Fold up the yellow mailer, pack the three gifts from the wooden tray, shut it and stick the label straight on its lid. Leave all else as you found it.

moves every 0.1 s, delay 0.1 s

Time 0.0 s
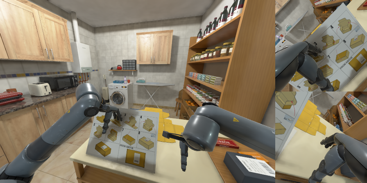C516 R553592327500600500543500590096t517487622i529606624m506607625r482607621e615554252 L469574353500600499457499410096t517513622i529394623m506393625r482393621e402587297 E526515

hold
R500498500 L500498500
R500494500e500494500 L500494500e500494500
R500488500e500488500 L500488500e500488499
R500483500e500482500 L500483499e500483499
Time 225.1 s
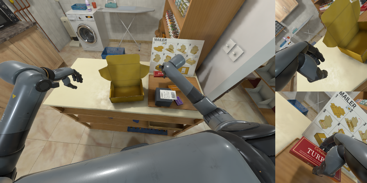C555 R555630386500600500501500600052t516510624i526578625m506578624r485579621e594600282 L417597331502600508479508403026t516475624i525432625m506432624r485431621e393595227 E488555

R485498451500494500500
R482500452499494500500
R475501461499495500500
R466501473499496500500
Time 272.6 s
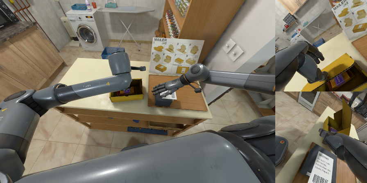C555 R553627332502600492401503514030t562600576i533642598m506652602r478643599e625540274 L487596350499599512511512401035t517479623i526428625m506428625r485428621e408569284 E488555

R483511503 Lt500501500
R468520507500499500500 Lt500501500
R466522507 Lt500501500
R471519506
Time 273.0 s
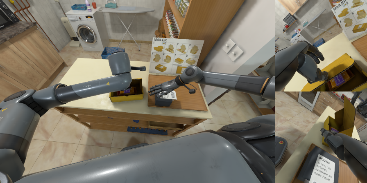C555 R546632333502600492401503513028t559603574i533643596m506653601r478645597e623549279 L487596350498599512511512401035t517479623i526428625m506428625r485428621e408570284 E488555

R476516504
R479514502 Lt500500501
R482512502
R485511501r500501499
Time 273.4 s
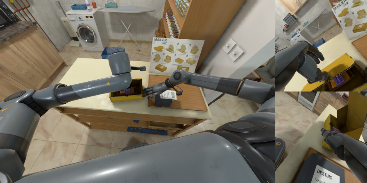C555 R535639335502600492401503513028t558603574i533643596m506653601r478645597e619559285 L487596350499599512511512401035t517479623i526428625m506428625r485428621e408569284 E488555

R487511501r500501499
R487510501
R489509501m500499501r500499501 Lt500501500
R491508501 Lt500501499
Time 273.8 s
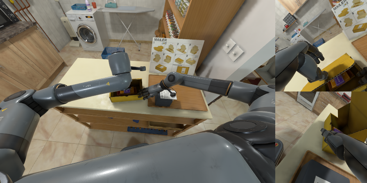C555 R528644336502600492401503513028t558603574i533643596m506653601r478647594e615565289 L487596350499599512511512401034t517478624i526428625m506428625r485428621e408569283 E488555

R494508500m500499501
R496508500m500499502r500498502
R498507500r500499501
R499508500m500500501r500498502
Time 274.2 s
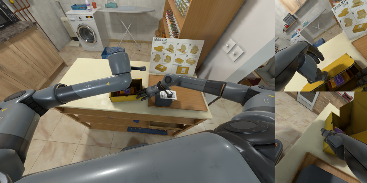C555 R525647336502600492401503513028t558603574i533643596m506652602r478646596e613568291 L487596350499599512511512401034t517478623i526428625m506428625r485428621e408570284 E488555

R500507499
Rm500499501
Rm500497503r500498502
R502504499499500498500
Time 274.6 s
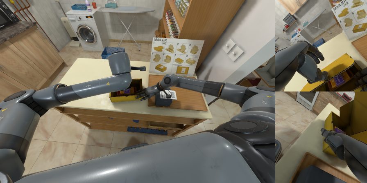C555 R524648337501600493401502513028t558603574i533643596m506653602r478645596e613569291 L487596350499599512511512401034t517478623i526428625m506428625r485428621e408570284 E488555

Rm500501499r500497503 Lt500501501
R501503499r500498502
Rm500501498r500499502 L500502499t500505501i500497500m500497500r500497500
L499507495502499500500t500511500i501493500m500492500r499492500
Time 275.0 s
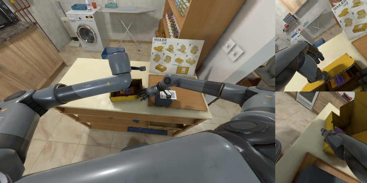C555 R525649337501600494401502513028t558603574i533643596m506653601r478644597e613569291 L487596350499599512511512401034t517478624i526428625m506427625r485428621e408570284 E488555

L499514490504499501500t501512500
Rr500497504 L500518487505499501500t500512500
Rr501496505 L501519487506500500500
Rm500499501 L501521491506500501500t499509500i500499500
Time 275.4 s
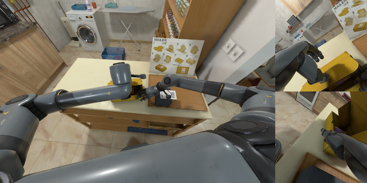C555 R524649337501600494401502513028t558603574i533643596m506653601r478645596e613569291 L487601346498598519513519403048t518485624i526421625m506420625r484420621e406573281 E488555

Rm500499502 L501525495506500501500
Rm500500501 L500526500506500501500t498508499e498508493
Rm500500501 L499526504506500501500e499506495
Rm500499501 L499523509505500501500
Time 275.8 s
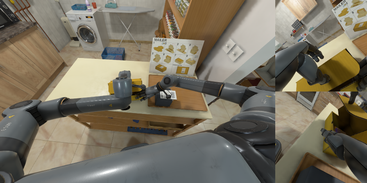C555 R524649337501600494401502513028t558603574i533643596m506653601r478644598e613569291 L487610344497596528512528405053t517489623i527420625m506420625r484420621e405577278 E488555

Rm500500499 L498521514504500501500
L498518518504500501500t499500501
Rm500500501 L498515519t499498501
Rm500500501 L498509513t500496501
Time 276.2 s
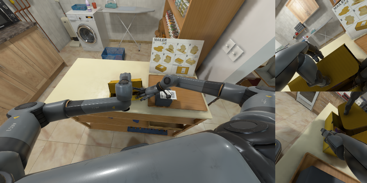C555 R524648337501600494401502513028t558603574i533643596m506653600r478644597e613569291 L486618350495594533512534407058t516494623i527420625m506420625r484420621e406579278 E488555

L498504506501500500500t500494501
Rm500497503 Lt501493500
Rm500496504 L499502502t501493500
Rm500495504 Lt501493500
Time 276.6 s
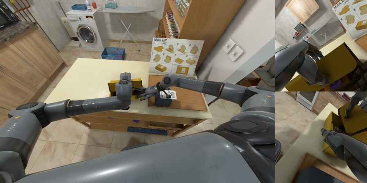C555 R524648337501600494401502513028t558603574i533643596m506652603r478644598e613569291 L486619352496594534512534407054t516491624i527420625m506420625r484420621e407580278 E488555

Rm500502497 Lt501494500
Rm500504494r500498502 Lt501494500
Rm500504493 Lt501494500
Rm500503494r500499501
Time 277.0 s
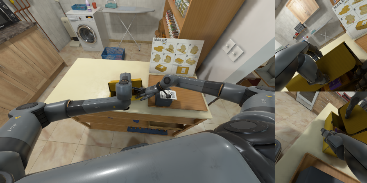C555 R524648337501600494401502513027t558603574i533643596m506651604r478643598e613569291 L486619352496594534512534407052t517488624i527420625m506420625r484420621e407580278 E488555

Rm500502495 Lt501494500
Rm500501499
Rm500498503
Rm500498504
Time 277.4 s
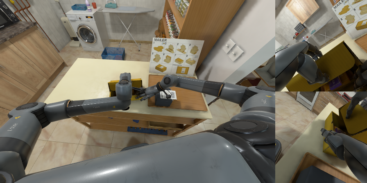C555 R524648337502600494401502513028t558603574i533643596m506654600r478644597e613569291 L486619352496594534512534407049t517486624i527420625m506420625r484420621e407580278 E488555

Rm500500501 Lt500498500i500502500m500503500r500502500
Rm500500501 L500501502503500500500t500500499i500505500m500505500r500505500
Rm500501500 L500502501505500500500t500501500m500505500
L499503501505501501500i500505500m500505500r500505500
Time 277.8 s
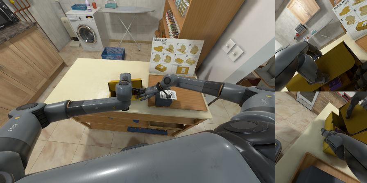C555 R524648337502600494401502513028t558603574i533643596m506653601r478644597e613569291 L486619352496593536512537408047t516486623i526423625m506423625r485423621e407580277 E488555

L499503501505501501500t501494500i500502500m500502499r500505500
Rm500496504 L499503500505500501500t501491499i500502499
Rm500496504r500499502 L499504500505500501500
Rm500496503 L499503501504500500500t500494500i500502500
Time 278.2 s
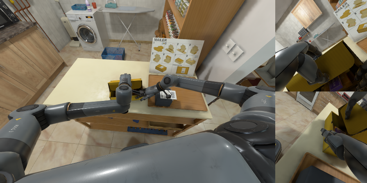C555 R524648337501600494401502513027t558603574i533643596m506651604r478644597e613569291 L486620351495590543510543410044t517485623i526425624m506424624r485427621e406581276 E488555

Rm500503495 L499502501i500503500
Rr500499501 Lt499496500m500502500
Rm500505493r500498502
Rm500503493r500499501
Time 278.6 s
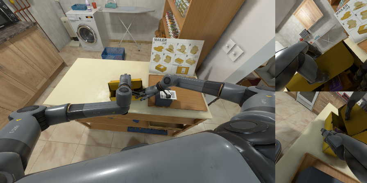C555 R524648337501600494401502513027t558603574i533643596m506651604r478646596e613569291 L486620351495589545510546412042t517483623i526425624m506425624r485427621e406582275 E488555

R503500498m500503494r500497503 L499501502m500501500
R504495497499501499500m500500497r501496504 L499501502499500500500
R506491497m500500501 L499500502t500494500i500504500m500503500
R509488497m500500502r500498502 L499500502499500500500
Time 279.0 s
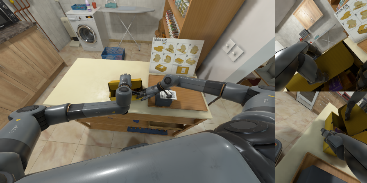C555 R525647336502600493401503514028t558603574i533643596m506653599r478643598e613568291 L486620351495589545510545411042t517483623i526425624m506425624r485427621e406582275 E488555

R514485496m500502499r500501500 L499500503498499500500
R519484495m500499502 L499500502t499494499r500502499e500496503
R524483493m500498503r500501499 L499502500500500500500
R528481493m500497504r500499501 L499504499502500501500t500492499i500504500m500503500
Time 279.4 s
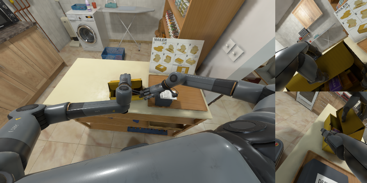C555 R532640334502600493401503515029t558603574i533643596m506655599r478644597e618561287 L486619352495590543510544411040t516483624i526427625m506426625r485428621e406581276 E488555

R534476495r500499500 L499508496505500501500
R537472496m500499500r500501499 L499513493508500501500
R539470495m500500499 L500515492509500501500
R538470496 L500517492508500501500
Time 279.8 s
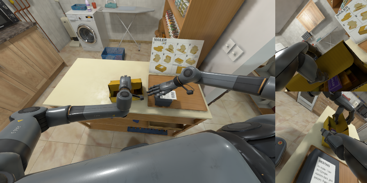C555 R547629332502600493401503514028t558603574i533643596m506652602r478644597e623547278 L486622350494585552509552415039t516482624i526427625m506427625r485428620e406583274 E488555

R526480498 L500517493508500501500
L500516494507500500500
L499512497504500500500e502504499
hold
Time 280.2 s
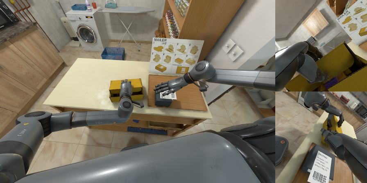C555 R556622331502600493401503514028t558603574i533643596m506653601r478644597e624533272 L486628347494579561509562422038t516481624i526427625m506427625r485428620e407587272 E488555

L499502501
hold
L499502501499499500500t500495499
L499501500495499500500t500498500i500501500m500501500
L499501499490500499500t500501500i500499500m500499500r500499500
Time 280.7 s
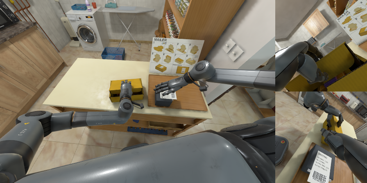C555 R557622331502600493401503514028t558603574i533643596m506653601r478644597e624533272 L486628347493578562509562422038t516481624i526427625m506427625r485428620e407587272 E488555

L499501499488500499500t500501500i500499500m500499500
L499501498488500499500t500501500i500499500m500499500r500498500
L499500498488500499500i500499500m500499500r500497500
L499500498487500499500t500501500i500495500m500496500r499494500e499493504
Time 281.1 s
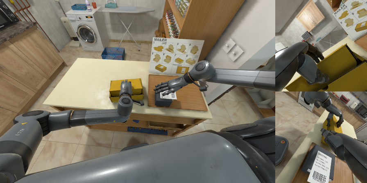C555 R557622331502600493401503514028t558603574i533643596m506653601r478644597e624533272 L486628345495587549509549413047t516487624i526424625m506423625r485427620e406586272 E488555

L500501498487499499500t501505499i501491499m500492499r499490500
L500501497487499498500t501506500i501492499m500493499
L500502496486500498500t501503500i501494499m500495499
L500503496486500499500
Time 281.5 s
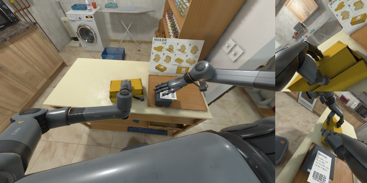C555 R557622331502600493401503514028t558603574i533643596m506653601r478644597e624534272 L486629343496595531511531406061t517491623i527415625m506414625r484417620e406584273 E488555

L501506496487500499500t500498500m500502500
L501509495487500498500i500501500m500504500e501496504
L501510495490500498500i500503500m500506500r500500501
L500510497493500499500i500503501m500507500
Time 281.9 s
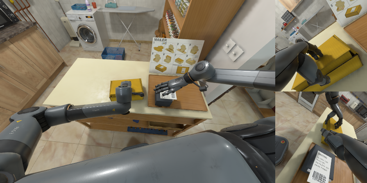C555 R557622331502600493401503514028t558603574i533643596m506653601r478644597e624533272 L487631341499599511512512401064t517491624i527412624m506410624r484416620e406582275 E488555

L500511498495500500500i500503501
L500509500497500500500m500505500
L500506500m500504500
Li500501500m500502500
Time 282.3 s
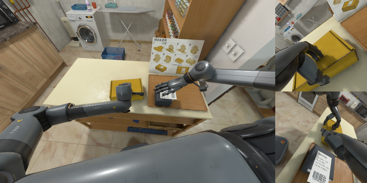C555 R557622331502600493401503514028t558603574i533643596m506653601r478644597e624533272 L487635340499600504512504401059t517491624i527415625m506416624r484416621e407583275 E488555

hold
hold
R510500504497501506500 L498485500498501500500t500495500i500504500m500505501r500505500
R520500508495503513500 L494468501498503500500t500490500i499510500m500510501r501510500
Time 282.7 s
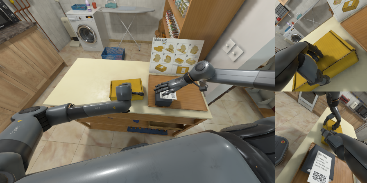C555 R557622331501600492401502514028t558603574i533643596m506653601r478644597e624534272 L487634340500600504511504401058t517491624i527415625m506418624r484416621e407583275 E488555

R524501510495504515500 L486467506498507501500t500489500i499511500m500512500r501512500
R525501510495503515500 L477478508497511501500t500489500i499512500m500513500r501512500e477476494
R524501509495503515500 L469487511497514501500t500490500i499513500m500511500r501513500e473474489
R523501509495503515500 L464493513496515501500t500490500i499508500m500505500r501506500e473475485
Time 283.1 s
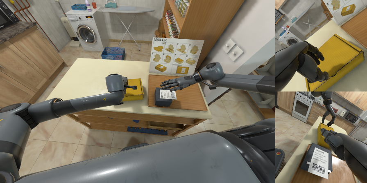C555 R566622335478596484404482520028t558603574i533643596m506653601r478644597e625536271 L479623342499600501499501400031t517478624i526429625m506433625r485431621e400576274 E488555

R523502509494503514500 L462495513496516501500t500497500i499507500m500504500r500505499
R524502510494503514500 L462495513496517501500t500496500
R524502510494504514500 L463496512495517501500t500498499i500503499m500502499
R524502509494504514500 L463496513495516501500t501490497i500506498m500503498
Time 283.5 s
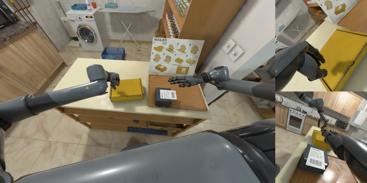C555 R576622339457587478411463527028t558603574i533643596m506653601r478644597e626547271 L462621347497600495474494404017t517471624i525438625m506438625r486437621e390565267 E488555

R523502509495503514500 L462496513496516501500t500498500i500499500m500499500
R520502508495502514500 L465496512496515501500i500498501m500499501
R512502505497502508500 L478497507498510500500i500497501
R504501501499501502500
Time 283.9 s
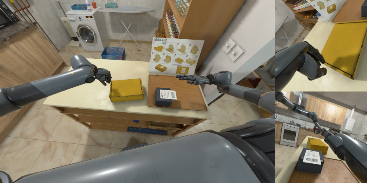C555 R585623343438574474422447534028t558603574i533643596m506653601r478644597e624560274 L447619352494599490453488413014t517468623i525438625m506438625r486438621e386556264 E488555

hold
L500500499
hold
hold
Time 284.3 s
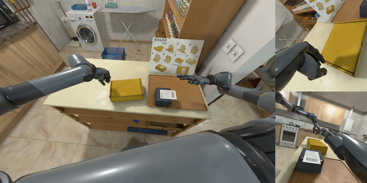C555 R585623343438574474423447535028t558603574i533643596m506653601r478644597e623562275 L446619352494599490451488413015t517469624i525438625m506438625r486438621e385556264 E488555

Re500496503
Re500490507
R499500500e500488508
Re499486507
